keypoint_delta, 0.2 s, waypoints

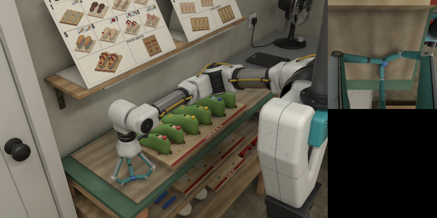R -146 799 803, 0 100 0, 31 0 -95, 9, tips 0 -5 165, 13 6 166, -12 5 166. Base. Camera 785, -3 53 85, 100 5 0

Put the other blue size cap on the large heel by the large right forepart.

R501487500501501490495500507t500501500i495500498m505499499 B500500500
